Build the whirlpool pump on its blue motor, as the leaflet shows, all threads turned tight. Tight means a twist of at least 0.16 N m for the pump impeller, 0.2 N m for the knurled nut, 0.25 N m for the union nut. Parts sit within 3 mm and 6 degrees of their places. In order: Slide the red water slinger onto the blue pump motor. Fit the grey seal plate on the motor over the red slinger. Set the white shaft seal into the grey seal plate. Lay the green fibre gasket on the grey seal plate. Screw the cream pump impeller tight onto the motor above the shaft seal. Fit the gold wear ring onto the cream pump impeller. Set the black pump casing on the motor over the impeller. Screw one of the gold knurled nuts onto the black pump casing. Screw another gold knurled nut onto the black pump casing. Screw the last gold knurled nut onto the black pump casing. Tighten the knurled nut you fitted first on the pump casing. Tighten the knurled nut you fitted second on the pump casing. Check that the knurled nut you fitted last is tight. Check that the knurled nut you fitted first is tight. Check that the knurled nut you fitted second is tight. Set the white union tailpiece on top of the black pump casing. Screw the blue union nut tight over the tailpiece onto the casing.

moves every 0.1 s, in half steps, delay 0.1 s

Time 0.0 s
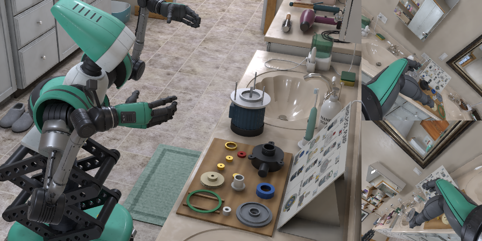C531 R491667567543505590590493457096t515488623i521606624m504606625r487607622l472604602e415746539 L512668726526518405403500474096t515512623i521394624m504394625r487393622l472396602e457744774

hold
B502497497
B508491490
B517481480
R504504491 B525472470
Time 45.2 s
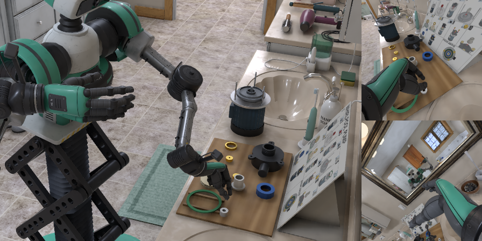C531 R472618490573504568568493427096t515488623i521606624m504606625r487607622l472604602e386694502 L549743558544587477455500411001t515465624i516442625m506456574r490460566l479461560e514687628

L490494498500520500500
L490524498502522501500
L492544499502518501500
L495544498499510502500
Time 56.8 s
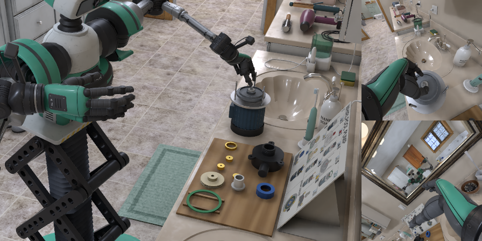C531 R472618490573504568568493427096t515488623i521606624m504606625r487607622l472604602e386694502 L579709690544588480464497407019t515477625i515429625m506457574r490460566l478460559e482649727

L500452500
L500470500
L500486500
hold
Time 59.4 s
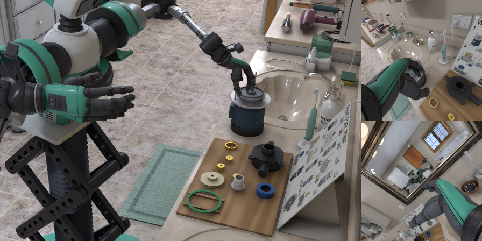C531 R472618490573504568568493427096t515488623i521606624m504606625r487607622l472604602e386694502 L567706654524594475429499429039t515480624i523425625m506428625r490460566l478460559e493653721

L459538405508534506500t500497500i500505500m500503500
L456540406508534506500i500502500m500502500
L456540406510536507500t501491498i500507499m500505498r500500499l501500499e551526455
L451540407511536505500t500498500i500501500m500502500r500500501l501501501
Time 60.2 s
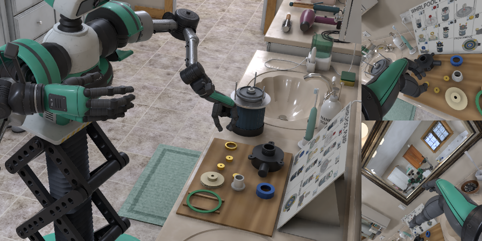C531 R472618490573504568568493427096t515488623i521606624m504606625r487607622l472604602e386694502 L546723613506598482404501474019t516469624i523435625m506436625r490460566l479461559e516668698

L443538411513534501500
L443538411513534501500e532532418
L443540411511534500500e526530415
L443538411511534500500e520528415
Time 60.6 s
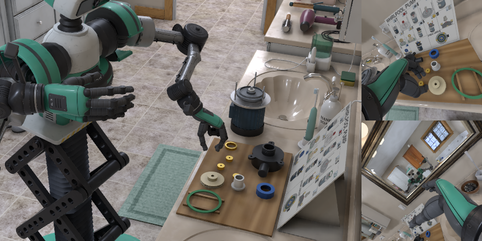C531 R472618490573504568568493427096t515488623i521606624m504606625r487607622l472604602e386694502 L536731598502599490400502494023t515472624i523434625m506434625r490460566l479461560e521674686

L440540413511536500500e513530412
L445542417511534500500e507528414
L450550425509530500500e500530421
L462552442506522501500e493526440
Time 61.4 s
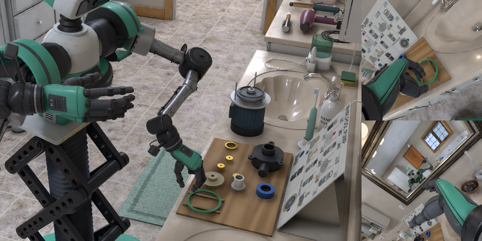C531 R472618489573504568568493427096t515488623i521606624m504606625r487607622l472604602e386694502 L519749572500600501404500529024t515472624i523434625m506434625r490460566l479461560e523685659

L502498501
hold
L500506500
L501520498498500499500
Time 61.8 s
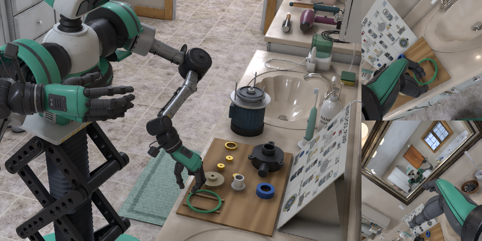C531 R472618490573504568568493427096t515488623i521606624m504606625r487607622l472604602e386694502 L520750572500600501404500529024t515472624i523434625m506434625r490460566l479461560e523685659

L501532498
L500534500498500499500
L500532500
L500524500
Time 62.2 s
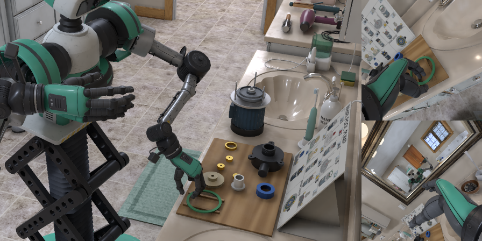C531 R472618490573504568568493427096t515488623i521606624m504606625r487607622l472604602e386694502 L520756572501600500404501529024t515472624i523434625m506434625r490460566l479461560e521687659

L500516500
hold
hold
hold
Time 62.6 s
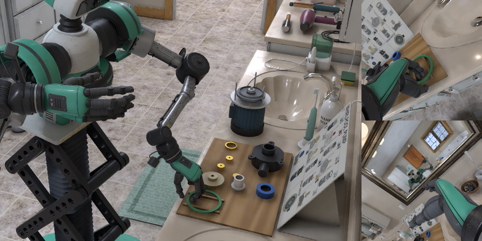C531 R472618490573504568568493427096t515488623i521606624m504606625r487607622l472604602e386694502 L520759572501600500404501529024t515472624i523434625m506434625r490460566l479461560e521689659

Lt500494500i500504500m500505500
hold
Li500504500m500505500
Lt500495500i500504500m500505500
Lt500496500i500504500m500505500
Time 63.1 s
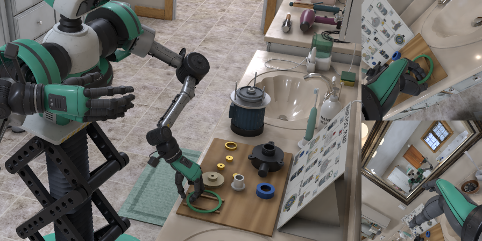C531 R472618490573504568568493427096t515488623i521606624m504606625r487607622l472604602e386694502 L520759572501600500404501529013t515466625i523438625m506439625r490460566l479461560e521689659

Lt500495500i500504500m500505500
Lt500495500i500504500m500506500
Lt499500499i500504500m500500499
Lt500496499i500501500m500502499
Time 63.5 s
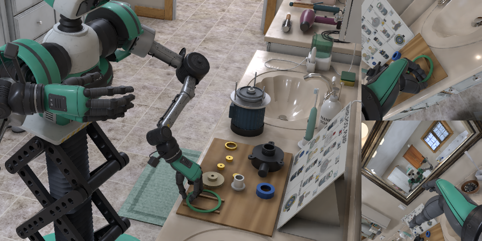C531 R472618490573504568568493427096t515488623i521606624m504606625r487607622l472604602e386694502 L520758572501600500404501529006t515464625i524442626m506443626r490460566l479461560e521689659

Lt500491497i499502499m500504498r500500498l500500499
Lt501486496i499503499m500506498r500500497l501500497
Li499504498m499507497
L500496500i499505498r500500497l501500497
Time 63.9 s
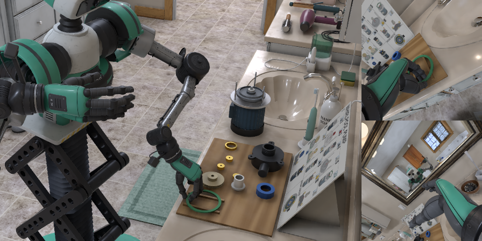C531 R472618490573504568568493427096t515488623i521606624m504606625r487607622l472604602e386694502 L520759572501600500404501529004t515462625i523442626m507443626r490460564l479461558e521689659

L500486500m499508497r500500497
L500472500m500507497l500500498e506484501
L500456500t501488496r500500497l500500498e510478502
L499448502e509478504
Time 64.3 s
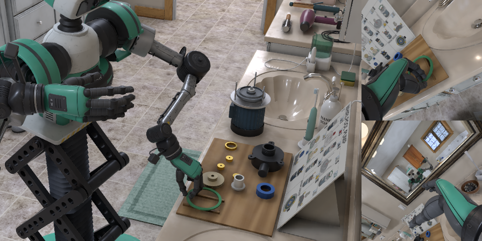C531 R472618490573504568568493427096t515488623i521606624m504606625r487607622l472604602e386694502 L520755572501600500404501529004t515462625i523442625m506444626r490460561l479461555e521688659

L499452502r500499497l500499498e509482504
L500464500
hold
Lr500499498l500499498
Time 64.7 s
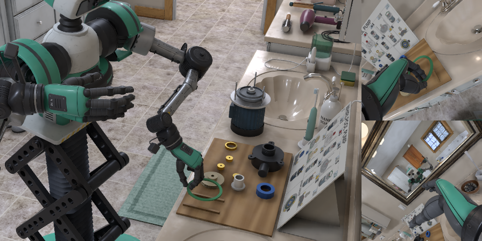C531 R472618490573504568568493427096t515488623i521606624m504606625r487607622l472604602e386694502 L520746572501600500404501529004t516462625i523442625m507444626r490459558l479460553e523684660

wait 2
Lr499499499l500499499
L500496500
L501480503
L503460508500498500500
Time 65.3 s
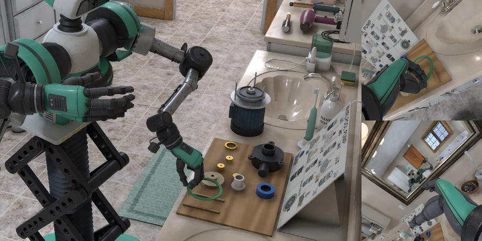C531 R472618490573504568568493427096t515488623i521606624m504606625r487607622l472604602e386694502 L520746572501600500404501529004t516462625i523442625m507444626r490458556l478458551e523684659

L517446531500496500500
L532442556499494502500
L546446579501492503500e504456585
L549452587501492503500
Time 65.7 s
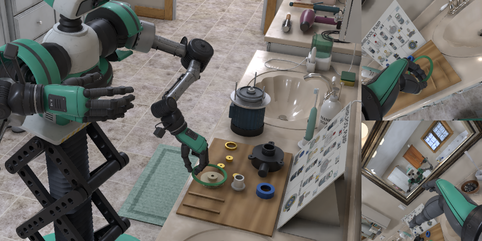C531 R472618489573504568568493427096t515488623i521606624m504606625r487607622l472604602e386694502 L525734582500600499403500525004t516462625i523442625m507444626r490458556l478458551e524677671

L552456591501492503500
L553456589501492503500
L553456589503492503500
L550456590503492503500
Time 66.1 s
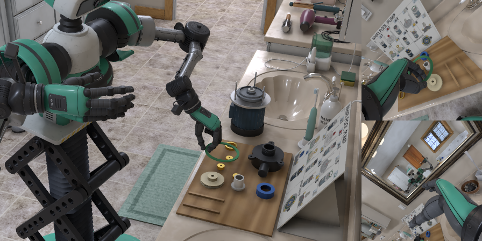C531 R472618490573504568568493427096t515488623i521606624m504606625r487607622l472604602e386694502 L535726598499600500402499521004t516462625i523442625m507444626r490458556l478458551e522671686

L549456592501492503500
L547456591501492503500
L545456592501492503500
L544456594502490501500
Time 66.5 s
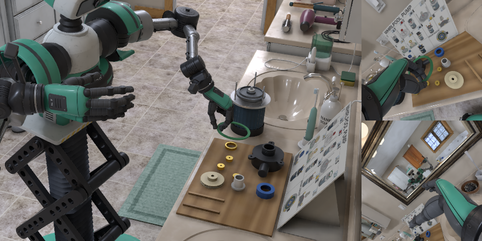C531 R472618490573504568568493427096t515488623i521606624m504606625r487607622l472604602e386694502 L545717617497600500401497515004t516462625i523442625m507444626r490458556l478458551e513663704

L541456595502490501500
L539456596501492503500
L538456598501492503500
L535458599501492503500
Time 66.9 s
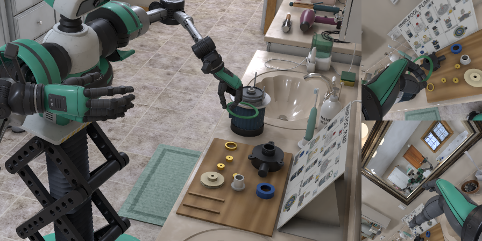C531 R472618490573504568568493427096t515488623i521606624m504606625r487607622l472604602e386694502 L554707639495600501400495508004t516462625i523442625m507444626r490458556l478458551e497655719

L533462600501490503500
L532466601501490503500e440490533
L530472605501492503500
L529478607501492503500
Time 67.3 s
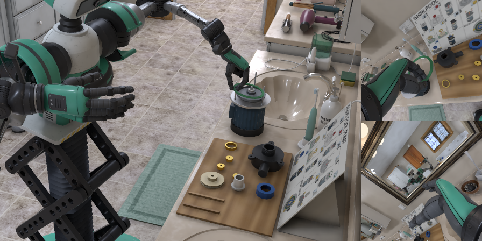C531 R472618490573504568568493427096t515488623i521606624m504606625r487607622l472604602e386694502 L559700657494600501400494503004t516462625i523442625m507444626r490458556l478458551e487652725

L527488608501492503500
L526496605501492503500
L523520597501492503500
L519548585502492501500
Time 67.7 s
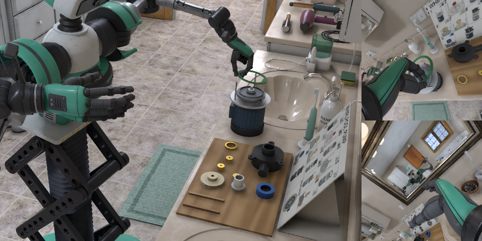C531 R472618490573504568568493427096t515488623i521606624m504606625r487607622l472604602e386694502 L565698679492600500400492497004t516462625i523442625m507444626r490458556l478458551e477650729

L512566558
L505572528500498500500
L501560507e502506501
L501544498
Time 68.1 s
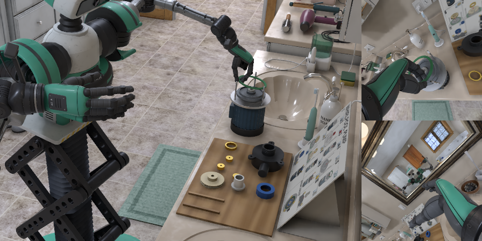C531 R472618490573504568568493427096t515488623i521606624m504606625r487607622l472604602e386694502 L567712689491600500401491494004t516462625i523442625m507444626r490458556l478458551e473649729

L499522497t500488496i500504499m499508496r500499500
L498510499
hold
hold
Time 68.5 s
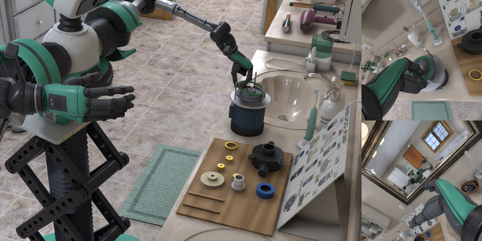C531 R472618490573504568568493427096t515488623i521606624m504606625r487607622l472604602e386693502 L567716689491600500401491494004t515462625i524442625m506444626r490457556l478458551e474650729

L502506496497500497500
L504512495495500496500
L502514496
L499510497499500497500
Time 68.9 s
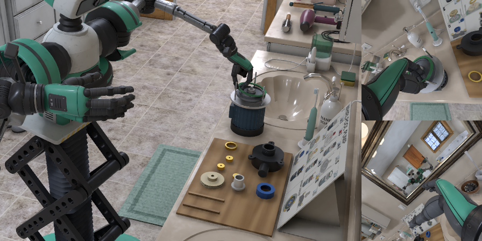C531 R472618490573504568568493427096t515488623i521606624m504606625r487607622l472604602e386694502 L568718688493600499400493494004t515462625i524442625m506444626r490457556l478458551e474650729

L496504498
L494500499
L496500500
hold
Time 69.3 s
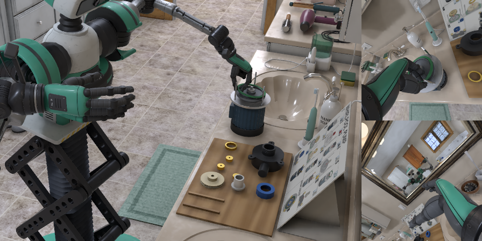C531 R472618490573504568568493427096t515488623i521606624m504606625r487607622l472604602e386694502 L567719688494600498400494494004t515462625i524442625m506444626r490457556l478458551e474650729

hold
hold
Lt501503500i500501500m500501500l501500500
Lt502502499i500501500m500501500
Lt502502499i500501500m500501500
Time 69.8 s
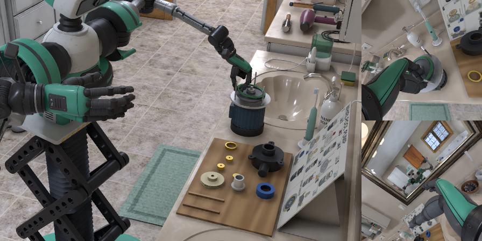C531 R472618490573504568568493427096t515488623i521606624m504606625r487607622l472604602e386694502 L567719688494600498400494494006t516464625i524442626m506443626r490457556l478458551e474650729

Lt502502499
Lt500505500
Lt498507501i500500499
Lt497506501m500501500
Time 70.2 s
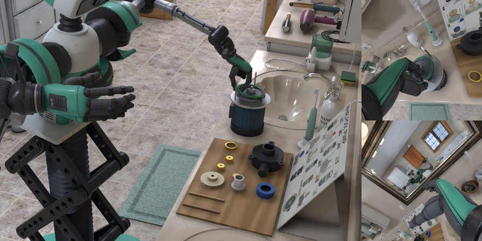C531 R472618490573504568568493427096t515488623i521606624m504606625r487607622l472604602e386693502 L567719688494600498400494494010t517467624i524442626m506443626r490457556l478458551e474650729

hold
Li500501500
Lm500500499
hold
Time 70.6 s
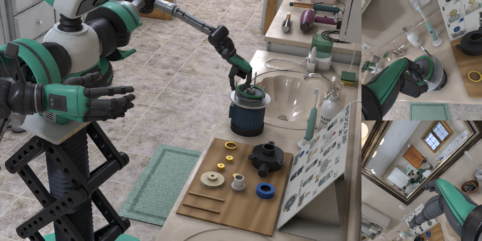C531 R472618490573504568568493427096t515488623i521606624m504606625r487607622l472604602e386693502 L567719688494600498400494494015t515472625i524441625m506443627r490457556l478458551e474650729

Lm500501500
Lm500501500
hold
Lm500500499
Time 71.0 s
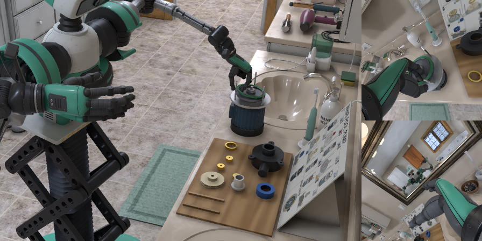C531 R472618490573504568568493427096t515488623i521606624m504606625r487607622l472604602e386694502 L567719688494600498400494494015t515472625i524441625m506443627r490457556l478458551e474650729

L498498499m500500499
Lm500500501
Lm500500501
L498500499m500501500
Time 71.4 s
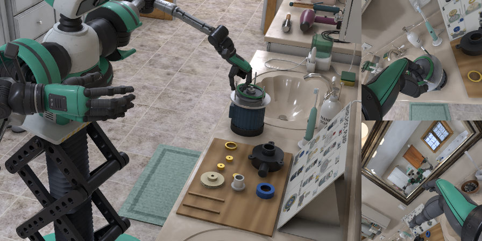C531 R472618490573504568568493427096t515488623i521606624m504606625r487607622l472604602e386694502 L567719688494600498400494494016t515472625i524441626m506442627r490457556l478458551e474650729

hold
Li500498500m499497500
hold
Li500497500
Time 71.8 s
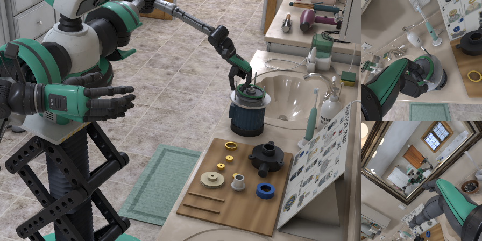C531 R472618490573504568568493427096t515488623i521606624m504606625r487607622l472604602e386694502 L567719688494600498400494494017t515472625i524440626m506441627r490457556l478458551e474650729

Lm499497500
Li500498500
Li499498500m499497500
Lm499497500
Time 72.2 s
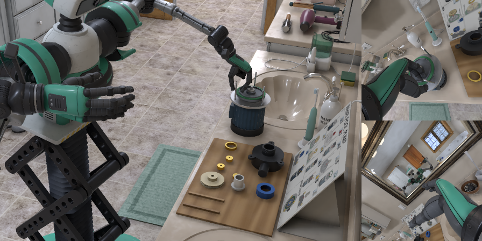C531 R472618490573504568568493427096t515488623i521606624m504606625r487607622l472604602e386694502 L567719688494600498400494494020t515472625i524437626m505437627r490457556l478458551e474650729

Li499499500
Li499499500m500499499
Lm500501499
Li499500500m500501499
Li499500500m500501499
Li499500500
L500490500t500503500i502495500m502495500r500503510l501503509
L500474500
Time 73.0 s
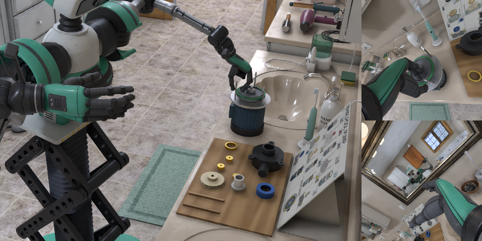C531 R472618490573504568568493427096t515488623i521606624m504606625r487607622l472604602e386694502 L567719688494600498400494494021t515472625i521435626m504436625r490457556l478458551e474650729

L499452497m502495500
L498430490500498500500r500500502l500500502
L490426469500492500500
L480440437500484500500
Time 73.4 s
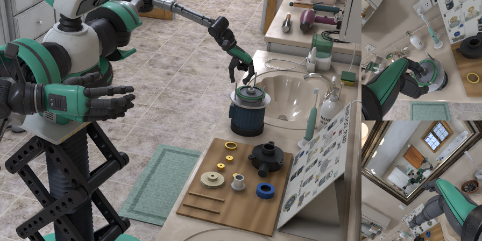C531 R472618490573504568568493427096t515488623i521606624m504606625r487607622l472604602e386693502 L566706685494600498400494492029t515475625i524431626m506431625r490460566l479461559e472649730

L475468408501480498500
L472498396501476498500
L471520393501474498500
L470534395503474499500
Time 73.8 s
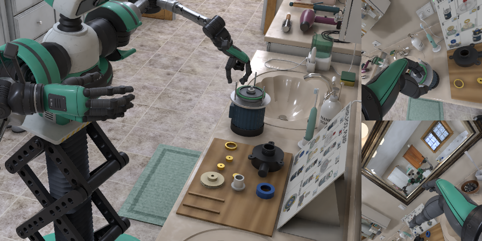C531 R472618490573504568568493427096t515488623i521606624m504606625r487607622l472604602e386693502 L561703668496600498403495478030t515475625i524431626m506431625r490460566l479461559e479649728

L468542399503476499500
L469548401501476498500
L471550402501476498500
L471552402501474498500
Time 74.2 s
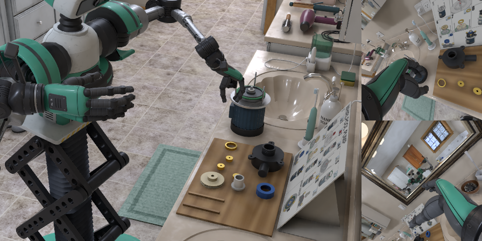C531 R472618490573504568568493427096t515488623i521606624m504606625r487607622l472604602e386693502 L555712648497600498408497461030t515475625i524431626m506431625r490460566l479461559e497655719

L471552402503474499500e590544404
L471552402503474499500e582538398
L473550403502476496500e569540393
L471550402502476496500
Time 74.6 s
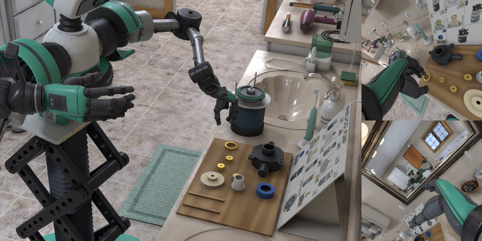C531 R472618490573504568568493427096t515488623i521606624m504606625r487607622l472604602e386694502 L549723627498600499416498445030t515475625i524431626m506431625r490460566l479461559e515664701

L471550402501476498500
L471552402501476498500
L472556409501476498500e520532384
L474560419501480498500e512524394
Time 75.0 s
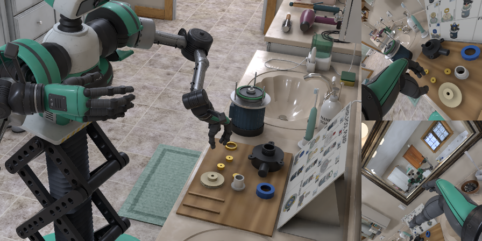C531 R472618490573504568568493427096t515488623i521606624m504606625r487607622l472604602e386693502 L542736605500600500429500430030t515475625i524431626m506431625r490460566l479461559e525676671

L483558440501486498500e502524422
L490554469500492500500e494528458
L497536492
L499518502
